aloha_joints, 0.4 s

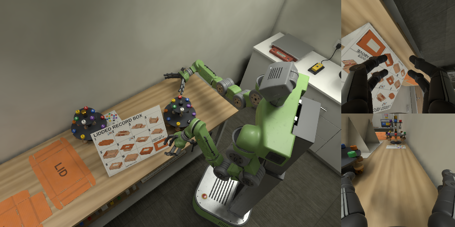R joints 30 38 29 21 108 -111 31, 691 -277 87, 45 84 -31, 89 -46 3, 126, tips 18 -94 134, 18 95 135, -18 95 135, -18 -103 128. L joints -9 -36 72 107 93 151 54, 439 237 141, 47 31 -83, -55 84 0, 46, tips 19 31 147, 18 -31 146, -18 -31 147, -18 31 146. Torso joints 595. Base. Camera 155 835 1324, 26 -55 -79, -88 -47 4
[-0.152, -0.632, 1.252, 1.870, 1.632, 2.631, 0.945, 0.36, 0.019, 0.031, 0.147, 0.018, -0.031, 0.146, -0.018, -0.031, 0.147, -0.018, 0.031, 0.146, 0.528, 0.658, 0.505, 0.369, 1.889, -1.944, 0.548, 1.00, 0.018, -0.094, 0.134, 0.018, 0.095, 0.135, -0.018, 0.095, 0.135, -0.018, -0.103, 0.128, 0.595, 0.000, 0.000, 0.000]

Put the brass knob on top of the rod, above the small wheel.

[-0.152, -0.632, 1.251, 1.870, 1.632, 2.631, 0.945, 0.36, 0.019, 0.030, 0.147, 0.018, -0.031, 0.146, -0.018, -0.031, 0.147, -0.018, 0.031, 0.146, 0.528, 0.658, 0.504, 0.369, 1.889, -1.944, 0.547, 0.85, 0.018, -0.053, 0.153, 0.018, 0.067, 0.149, -0.018, 0.067, 0.149, -0.018, -0.102, 0.128, 0.595, 0.000, 0.000, 0.000]
